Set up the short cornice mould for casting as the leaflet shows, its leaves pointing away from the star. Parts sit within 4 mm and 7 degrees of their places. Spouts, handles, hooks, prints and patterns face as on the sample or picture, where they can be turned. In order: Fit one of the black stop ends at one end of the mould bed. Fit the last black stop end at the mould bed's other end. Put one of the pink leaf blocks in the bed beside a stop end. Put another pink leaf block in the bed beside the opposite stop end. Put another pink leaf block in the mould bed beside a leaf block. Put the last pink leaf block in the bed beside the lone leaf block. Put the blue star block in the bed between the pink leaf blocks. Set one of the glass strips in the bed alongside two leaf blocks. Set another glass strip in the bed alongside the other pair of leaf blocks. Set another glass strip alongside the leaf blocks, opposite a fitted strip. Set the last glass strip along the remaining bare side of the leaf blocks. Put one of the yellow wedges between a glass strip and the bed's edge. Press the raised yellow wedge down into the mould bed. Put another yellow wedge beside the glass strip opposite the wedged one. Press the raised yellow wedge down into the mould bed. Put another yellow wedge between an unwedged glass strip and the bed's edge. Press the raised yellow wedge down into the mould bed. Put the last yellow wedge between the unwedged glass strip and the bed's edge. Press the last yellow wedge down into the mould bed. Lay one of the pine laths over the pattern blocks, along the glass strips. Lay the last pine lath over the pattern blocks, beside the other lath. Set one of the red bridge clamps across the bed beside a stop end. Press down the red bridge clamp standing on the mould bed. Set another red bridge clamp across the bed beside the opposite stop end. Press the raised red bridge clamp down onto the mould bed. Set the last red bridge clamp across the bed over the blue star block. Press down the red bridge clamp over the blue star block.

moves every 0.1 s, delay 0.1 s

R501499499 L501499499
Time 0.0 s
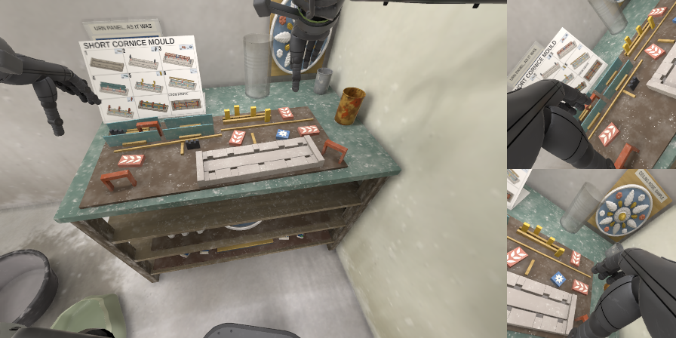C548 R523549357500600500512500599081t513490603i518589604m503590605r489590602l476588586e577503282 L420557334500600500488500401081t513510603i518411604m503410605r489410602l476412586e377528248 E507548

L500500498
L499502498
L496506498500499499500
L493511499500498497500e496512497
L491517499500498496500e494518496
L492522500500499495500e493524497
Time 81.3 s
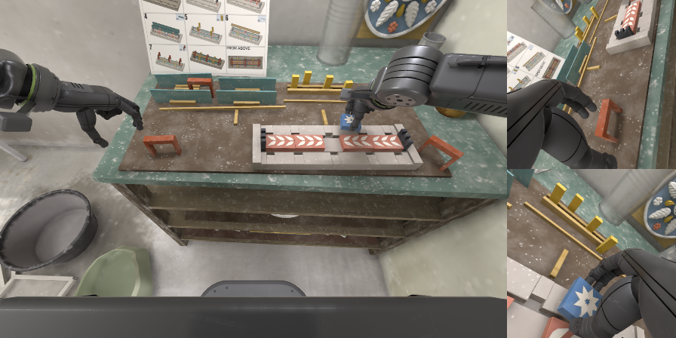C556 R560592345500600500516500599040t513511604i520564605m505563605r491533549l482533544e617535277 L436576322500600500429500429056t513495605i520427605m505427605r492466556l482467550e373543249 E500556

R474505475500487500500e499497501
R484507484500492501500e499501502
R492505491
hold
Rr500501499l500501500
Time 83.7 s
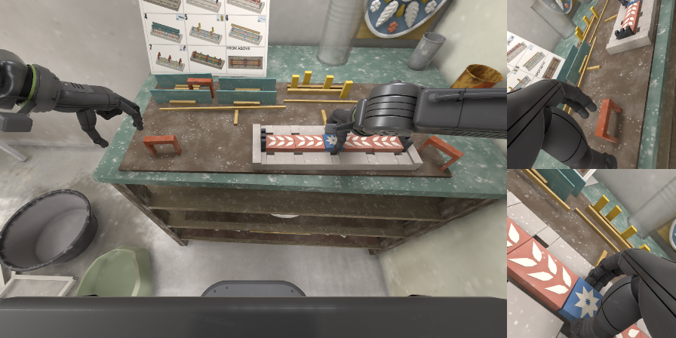C556 R551600337500600501500499600040t511511604i519563605m505563605r492536547l482535543e616537278 L436577322500600500429500429056t513495605i520427605m505427605r492466556l482467550e373543249 E500556

hold
R501500499t501507500i500497500m500497500
Rt501500500i500500501m500499500
Rt500499500i500501500m500501500
R500500499t500499500i500502500m500502500
Rt499498500m500502500
R500499500t500497500i500503500m500503500
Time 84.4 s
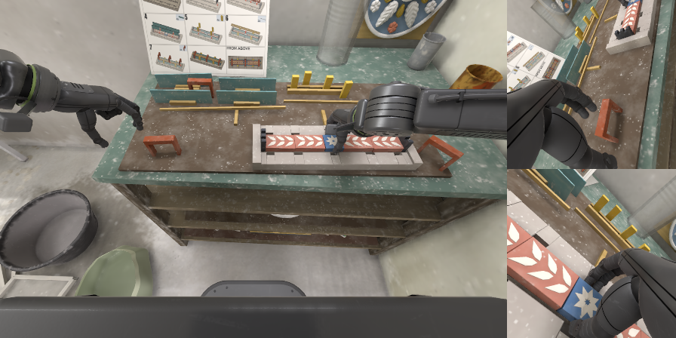C556 R551600337500600501500499600043t511509604i520565606m505565606r492536547l482535543e616537278 L436577322500600500429500429056t513495605i520427605m505427605r492466556l482467550e373543249 E500556

R500492500t500494500i500509500m500508500r500500501l500499502
R500485500t501497500i500511499r500498505
R500480499i500507499r500499504l500498505
R500481499i500501500l500500503
R500487499r500500502l500500503
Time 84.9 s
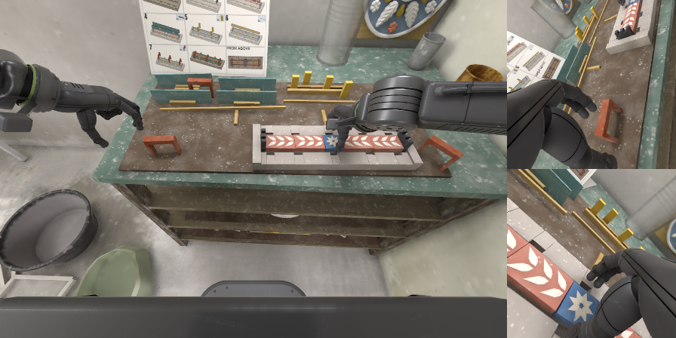C556 R551596337500600501500499600056t512505604i520574605m505573606r492534551l482534546e616536277 L436577322500600500429500429056t513495605i520427605m505427605r492466556l482467550e373543249 E500556

hold
R501498499r500500502
Rl501500501
Rr500499503l501499502
R499499500t501503500i500498500m500497500r500499502
R491498507t501509500i500493500m500491500
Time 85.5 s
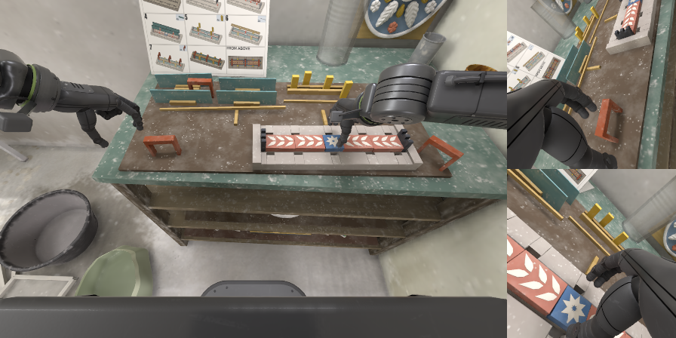C556 R551593337500600501500499600056t512505604i519573606m505573606r492534554l482533549e617535277 L436577322500600500429500429056t513495605i520427605m505427605r492466556l482467550e373543249 E500556

R480498516t500512500i500489500m500488500e480490523
R466497527t500512500i500489500m500488500e466487536
R456495536500501500500t500511500i500488500m500487499e456487543
R450494541t500510500i500494500m500494500e449490544
R447494542t500503500i500494500m500495500e445494542
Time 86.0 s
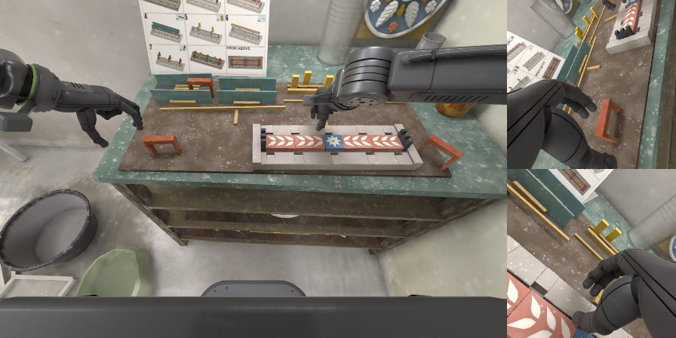C556 R539592348500600500501500600025t513520605i520558606m505556605r492534555l482533550e607531288 L436577322500600500429500429056t513495605i520427605m505427605r492466556l482467550e373543249 E500556

R447495542t500503500i500496500m500498500e443499538
R447494543501501501500t500501499i500497499m500498499e442501533
R447494543t501507498i500496498m500496498r500500498l500500498e440504529
R447494543t500499500i500499500m500499500r499500500l500500499e437508526
R448496542501501500500t500503500i500498500m500498500e436511521
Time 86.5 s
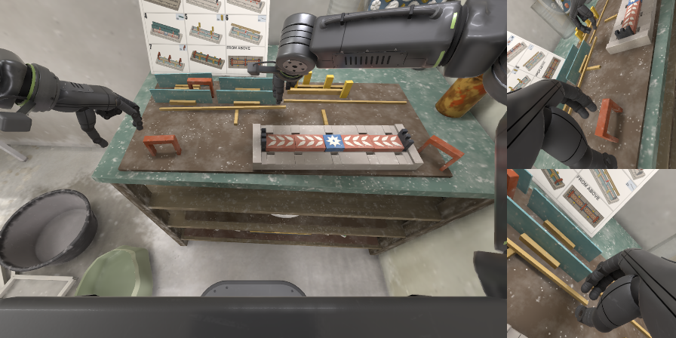C556 R515589367500600499502501600013t513527603i519552604m505552604r492534554l482533549e582529304 L436576322500600500429500429056t513495605i520427605m505427605r492466556l482467550e373543249 E500556

R451498539t500506499i500496500m500497500r500501498l500500499e436513516
R461503532t501510497i499495498m500495498r500500497l501500498
R472507523t500498501i500502501m500502501r500500501l500500501
R485506512501500501500m500504501r500500502
R495503505t499493502i501504501r500500502
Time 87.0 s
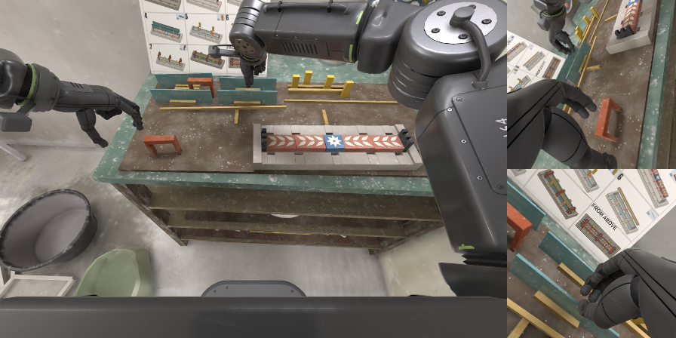C556 R498590382500600499503501600007t513530603i519550605m505550605r491534554l482533549e557534311 L437576322500600500429500429056t513495605i520427605m505427605r492466556l482467550e373543249 E500556

Rr500500501
hold
hold
R501508499
R501516499
R501521499
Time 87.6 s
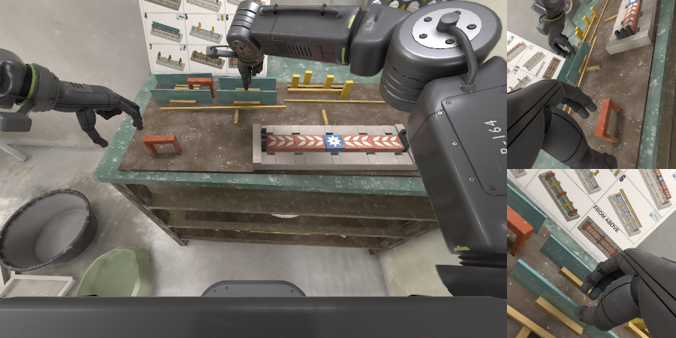C556 R497592383500600500503500600015t513526604i520553605m505553605r491534555l482533550e555536311 L437576322500600500429500429056t513495605i520427605m505427605r492466556l482467550e373543249 E500556

R501519499501500500500
R501513499
hold
hold
hold
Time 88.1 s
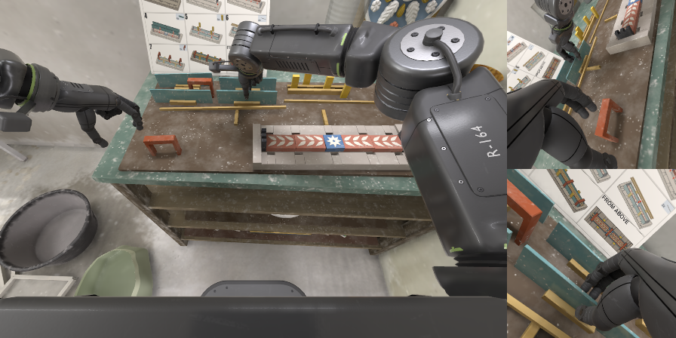C556 R497599383500600501503499600015t513526604i520553605m505553605r491534555l482533550e555540312 L437576322500600500429500429056t513495605i520427605m505427605r492466556l482467550e373543249 E500556

Rt500503500i500498500m500497500
Rt500505500i500496500m500495500
Ri500496500
Rt500504500i500496500m500495500
Rt500504500i500496500m500495500
Rt500504500i500495500m500495500
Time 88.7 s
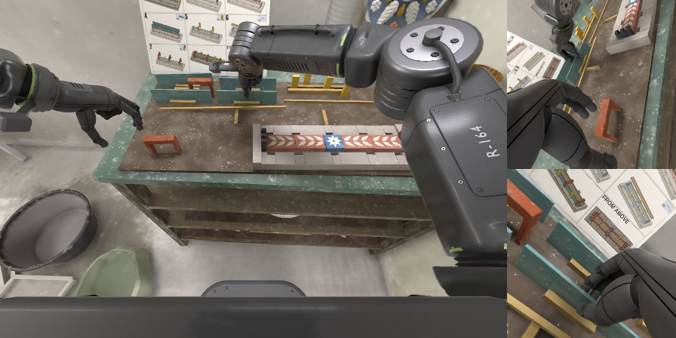C556 R497599383500600501503499600006t513530604i520549605m505548605r491534555l482533550e555540312 L437576322500600500429500429056t513495605i520427605m505427605r492466556l482467550e373543249 E500556

Ri500495500m500497500
Rt500502499i500498500m500499499
Rt501508497i499498499m500496498r500500499l501500499
Rt501515494i498495497m500494496r500500497l501500498
R501498499t502517493i498493497m499492496
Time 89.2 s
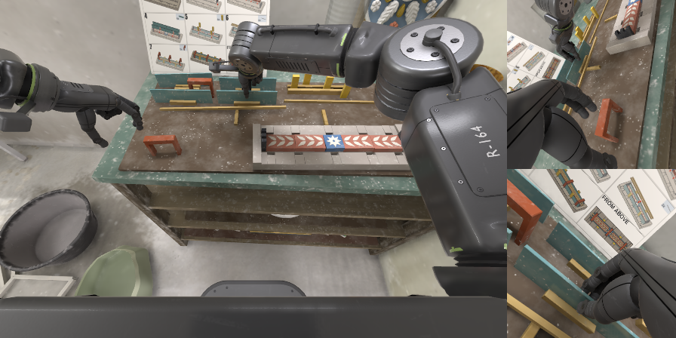C556 R497599383500600501503499600001t513531605i520545606m505545606r491534555l482533550e555540312 L437576322500600500429500429056t513495605i520427605m505427605r492466556l482467550e373543249 E500556

R501489499i498493497l501500498
R501477499m499492496r500500498l501500498
R503461497t502515494r500500498
R507451494r500500498l500500498e507474495
R521455484e525471492
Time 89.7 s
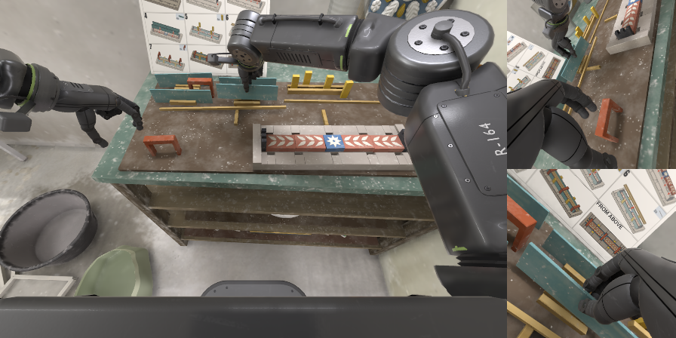C557 R497592382500600501503499600000t513533604i519545605m505545605r492534552l483533547e556537311 L437576321500600500429500429056t513495605i520427605m505427605r492466556l482467550e373543249 E500556

R536467473r500500498l500500498e545473488
R548481465e558480485
R553491462e561486481
R555497460499499500500t501515494r500501498l500501499e561491477
R555500459e560495473
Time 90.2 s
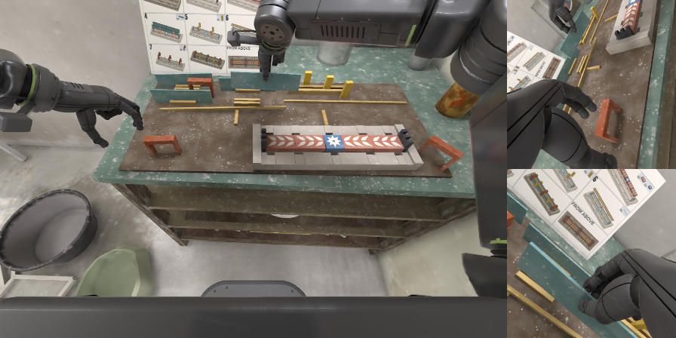C556 R511579372500600502503498600000t513533604i519545605m505545605r492533549l482533545e574526305 L437577322500600500429500429056t513495605i520427605m505427605r492466556l482467550e373543249 E500556

R555500459e557498470
R555500459
R555500459
R555500459
R555500460
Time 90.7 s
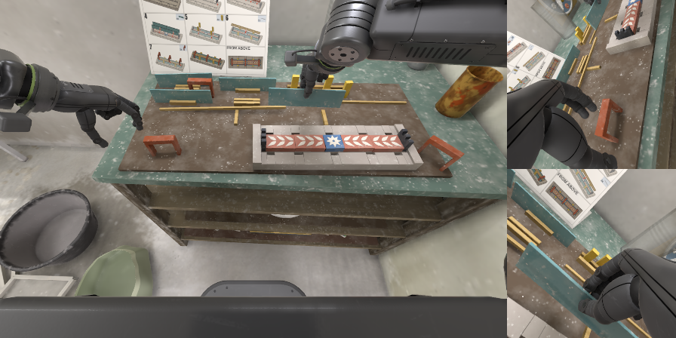C556 R533579356500600501502499600000t513533604i519545605m505545605r492534548l482534544e600525291 L436577322501600500429500429056t513495605i520427605m505427605r492466556l482467550e373543249 E500556

R555500460e546514450
R554500460499499500500e543517445
R554501460
R551506461
R547512465
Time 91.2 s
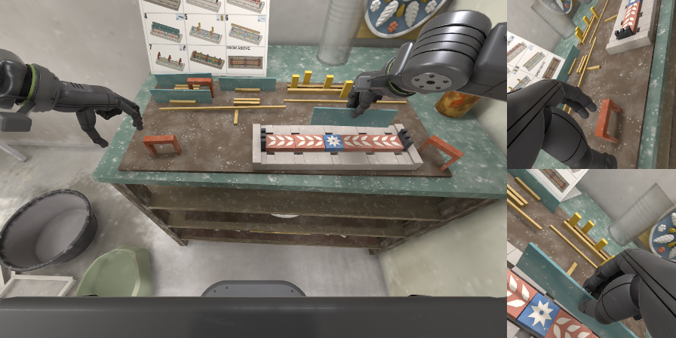C556 R559579337499600501501499600000t513533604i519545605m505545605r492534548l482534544e621533268 L436576322500600500429500429056t513495605i520427605m505427605r492466556l482467550e373543249 E500556

R535518473499500499500
R522521483
R510516491
hold
hold
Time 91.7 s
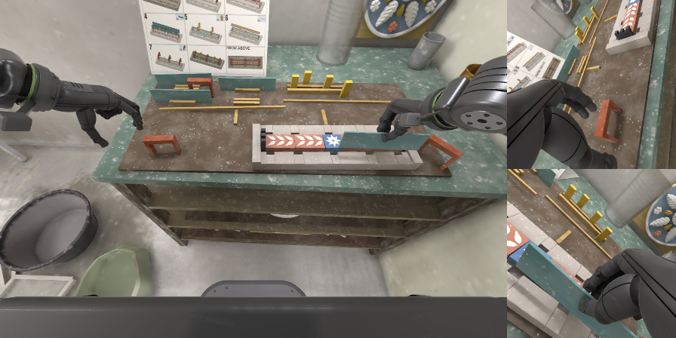C556 R572585327500600501501499600000t512533604i519545605m505545605r492534548l482534544e628544252 L436576322500600500429500429056t513495605i520427605m505427605r492466556l482467550e373543249 E500556

hold
hold
R500503501502498500500
R500507502505497500500
R500509502507496501500
R500508501507496501500
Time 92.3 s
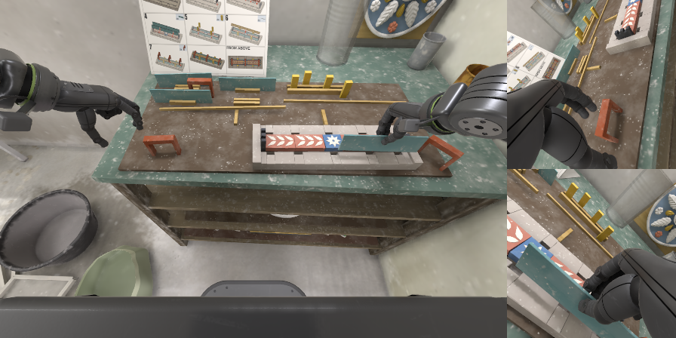C556 R573587327500600502500498600000t512533604i519545605m505545605r492534548l482534544e629545251 L436576322500600500429500429056t513495605i520427605m505427605r492466556l482467550e373543249 E500556

R500507502
R500505503
R500503503501499500500
hold
hold
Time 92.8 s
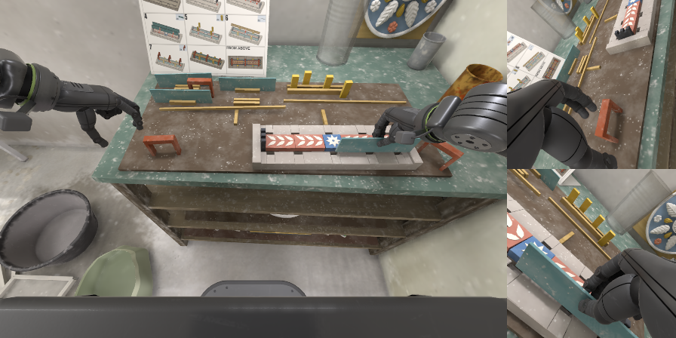C556 R573591329499600509495491600000t512533604i519545605m505545605r492534548l482534544e629547249 L436576322500600500429500429056t513495605i520427605m505427605r492466556l482467550e373543249 E500556

hold
R500498501501501500500
R500498503t501514495i499492497r500501499l500501499
R500499503
R500500502501500500500
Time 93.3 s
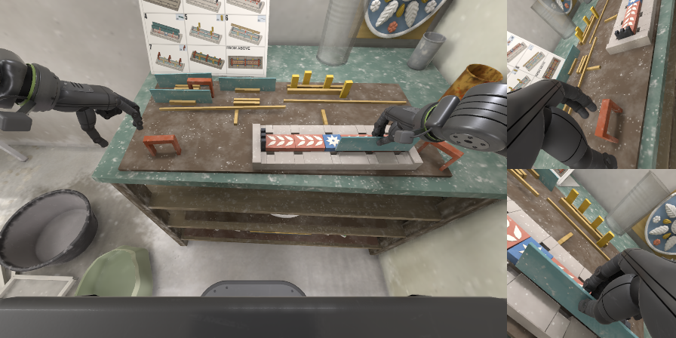C556 R573591329499600509496491599000t512533604i519545605m505545605r492534548l482534544e629547249 L436576322500600500429500429056t513495605i520427605m505427605r492466556l482467550e373543249 E500556

R500504500
R500507499
R500509499
R501509499
R501509499
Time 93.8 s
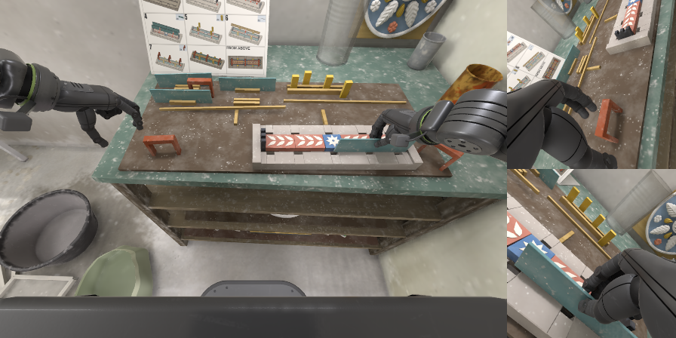C556 R573593330499599510496490599000t512533604i520545605m505545605r492535547l482535543e629547250 L436576322500600500429500429056t513495605i520427605m505427605r492466556l482467550e373543249 E500556

R501509499
hold
hold
hold
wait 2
R500500499t500511496i499494497m500494497r500501500 L502501509500497500500t500498500i500502500m500503500
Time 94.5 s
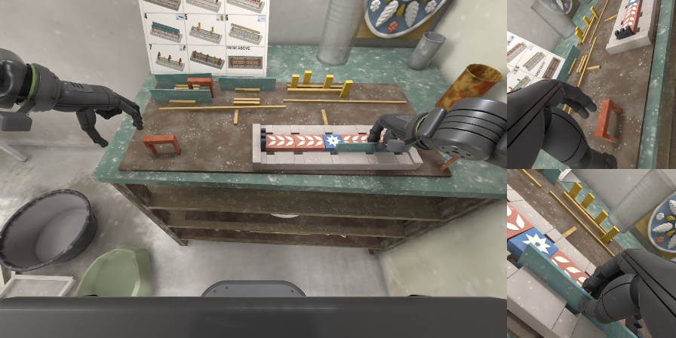C556 R573596330499599510496490599000t513533604i520545605m505545605r492535547l482535543e629548250 L436576322500600500429500429056t513495605i520427605m505427605r492466556l482467550e373543249 E500556

Rt500504499i499498499m500498499 L504503521500493500500t500493500i500508500m500508500
Rt500499500i500501500m500501500r500499500 L507507538500487500500t500489500i500512500m500512500
Rt500499500i500501500r500499500 L509509550501482500500t500489500i500512500m500512500
Rt500498500i500502500m500502500 L511510558501479501500t500489500i500512500m500512500
R500498499t500498500i500502500m500503500 L511510561501478501500t500490500i500506500m500505500
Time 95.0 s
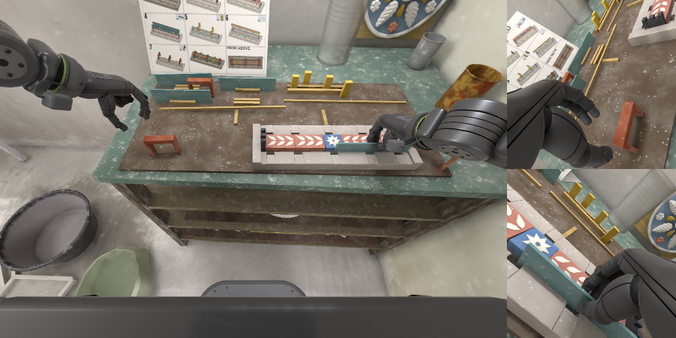C556 R573596330499599510496490599003t513531605i520547605m505546605r492535547l482535543e629548250 L439579336500600499442499419032t513484605i520439606m505440605r492466556l482467550e376537258 E500556

R500490499t500494500i500506500m500507500r500500501l500500501 L512510561501478500500t500494500i500506500m500505500
R502480498500499500500t500495500r500500503l501498502 L511510562502478500500t500495500m500503500
R507475496499493500500r500499503l500498504 L511510562502478500500t500498499m500502499e538486549
R514474493498486500500r500499506l500499503 L511510561502478500500t500493498i499505499m500504499r500500498l500500499e542489548
R519477492497481500500l500500502 L511511559502479500500t500499500i500501500m500501500r499500500l500500501e545494546
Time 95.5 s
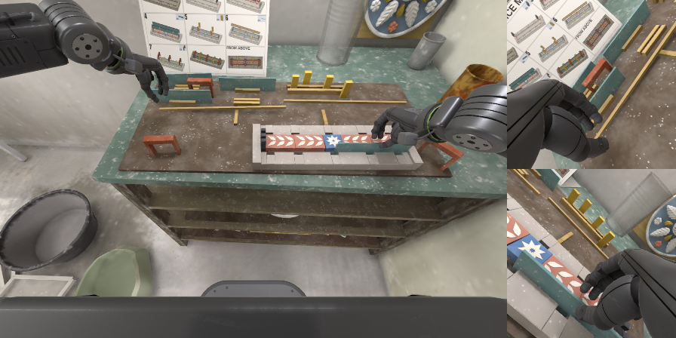C556 R575590329499600509491491599015t512526605i520553605m505553605r492534550l482533546e630548248 L444584363500600499472499404016t513475604i520447606m505446605r492466556l482467550e389528280 E500556

R520479491497479499500l500500501 L511513555502480501500r499500500
R520481491497479499500r500500502l500500501 L508515544501484501500r500500501l500500501
R520481490497479499500l500500501 L505516530501489500500i500499500
R520482490498479499500l500500501 L502511516501494500500
R519483490498478499500l501500503 L500505506502497500500
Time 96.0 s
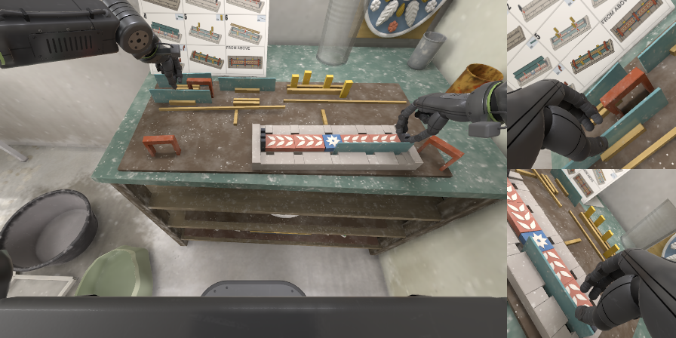C557 R583582325498600504461495592015t513525605i520553605m505553605r492534555l482533548e630551239 L447590383500600499495499400015t513475605i520447605m505447605r492466556l482467550e406528297 E500556

R519484490498478498500
R519486490497479498500
R517491491498481498500
R514497493498484498500
R509500495499490499500
